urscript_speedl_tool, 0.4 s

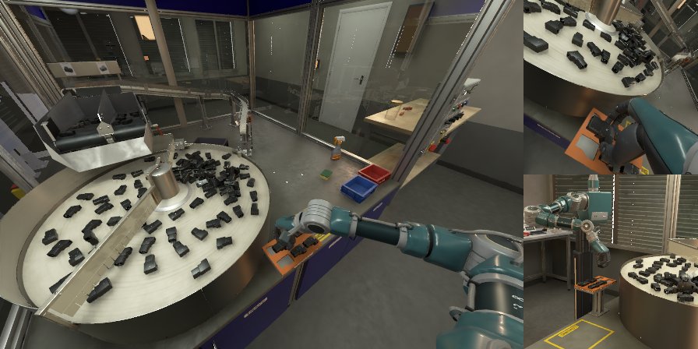R 79 568 358, 1 99 -12, -58 10 81, 31, tips 15 24 124, 24 70 125, 6 70 125, -10 43 56, -22 42 51. Base. Camera 1537, 0 60 80, 100 0 0

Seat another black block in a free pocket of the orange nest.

speedl(in_tool([-0.029, -0.032, 0.133, 0.01, 0.03, 0.04]), a=5)
rq_move(213)
set_thumb([0.000, 0.000, 0.000])
set_index([0.000, 0.000, 0.000])
set_middle([0.000, 0.000, 0.000])
set_ring([0.000, 0.000, 0.000])
set_little([0.000, 0.000, 0.000])
set_base([0.000, 0.000, 0.000])
